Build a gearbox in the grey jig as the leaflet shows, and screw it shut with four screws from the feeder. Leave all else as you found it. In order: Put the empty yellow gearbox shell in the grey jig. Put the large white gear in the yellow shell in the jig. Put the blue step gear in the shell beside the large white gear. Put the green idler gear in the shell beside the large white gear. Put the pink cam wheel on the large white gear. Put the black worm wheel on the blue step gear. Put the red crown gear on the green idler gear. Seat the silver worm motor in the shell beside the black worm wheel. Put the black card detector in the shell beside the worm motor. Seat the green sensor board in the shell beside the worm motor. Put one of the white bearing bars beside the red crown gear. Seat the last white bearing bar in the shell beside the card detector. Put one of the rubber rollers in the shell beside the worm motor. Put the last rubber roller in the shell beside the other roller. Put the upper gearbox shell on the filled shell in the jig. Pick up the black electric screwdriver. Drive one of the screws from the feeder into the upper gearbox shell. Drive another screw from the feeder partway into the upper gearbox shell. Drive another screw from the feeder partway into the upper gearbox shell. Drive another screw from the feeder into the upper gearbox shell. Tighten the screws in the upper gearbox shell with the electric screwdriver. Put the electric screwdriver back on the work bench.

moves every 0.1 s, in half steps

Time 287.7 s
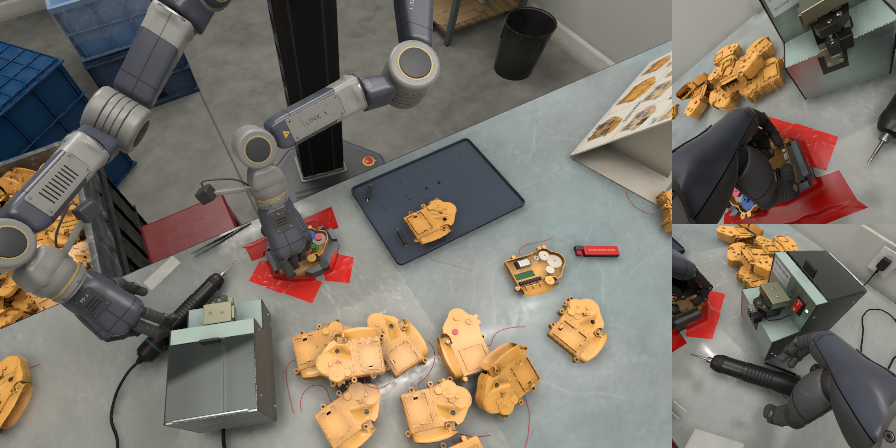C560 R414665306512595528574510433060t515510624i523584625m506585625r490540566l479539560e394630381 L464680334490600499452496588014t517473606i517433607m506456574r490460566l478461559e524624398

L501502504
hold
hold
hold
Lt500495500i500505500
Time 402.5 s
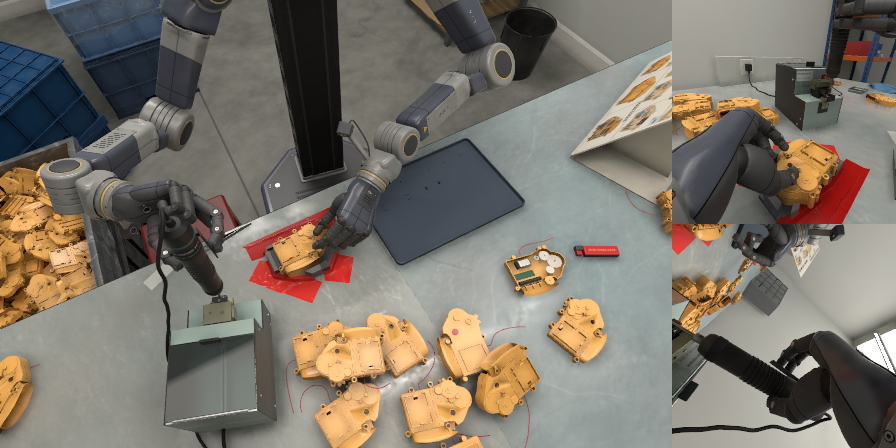C560 R445623311555495417583500555039t516521625i524575626m507574626r490543556l478542551e400657405 L482671342430566473496534594013t515473624i515434625m506457574r490459567l479461560e572653436

hold
hold
R503496503
R504496507t499511498i500496499
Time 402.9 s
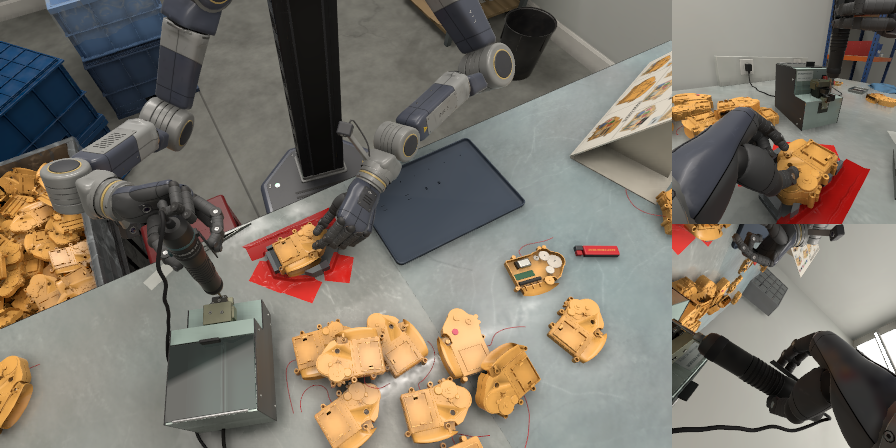C560 R445623311555495417583500555039t516521625i523575626m507574626r490543556l478542551e400657405 L482671342430566473496534594013t515473624i515434625m506457574r490459567l479461560e572653436

R504496509t499510498m500495498 Lt495505500
R504496507
Rr500500501l501500501
R503498503498500500500m499495499
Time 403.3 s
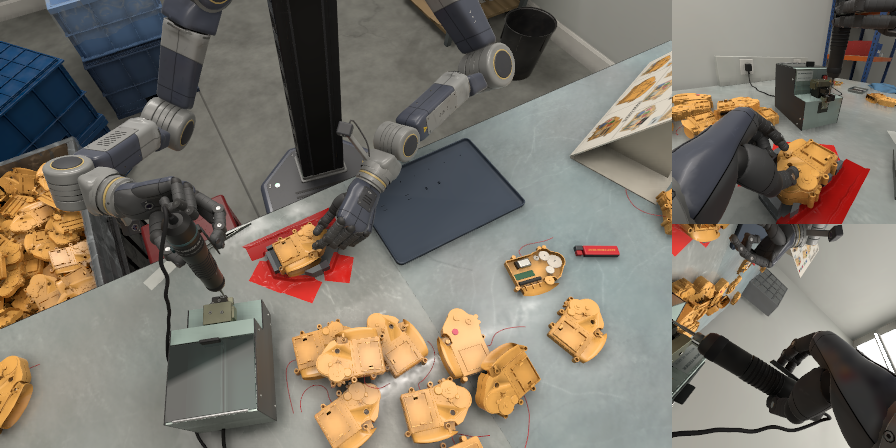C560 R445623312555495417583500555039t516521625i524575625m507574625r490543556l478542551e400658405 L482671342430566473496534594013t515473624i515434625m506457574r490459567l479461560e572653436

Rt499509498
Lt495504501
Ri499496500
R500498500
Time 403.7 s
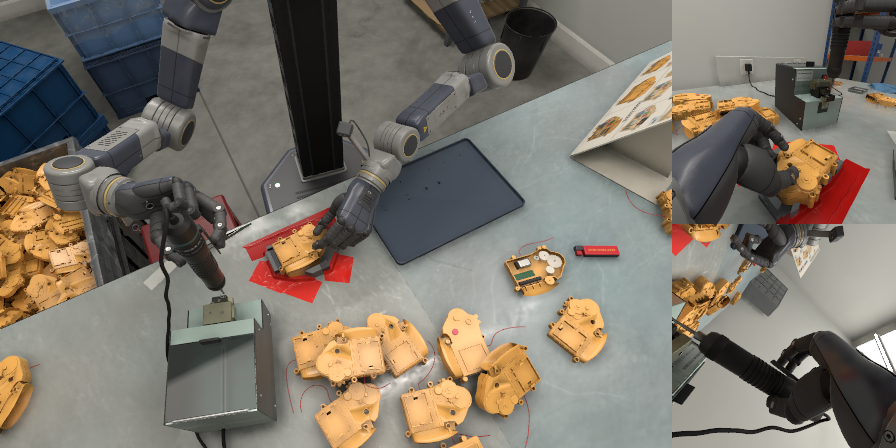C560 R445623312555494417584501555039t516521624i524575625m506574626r490543557l478542551e400658406 L482671342430566473496534594013t515473624i515434625m506457574r490459567l479461560e572653436

R500498498r500499501
R500498498l500500501
R500500500
R500500500
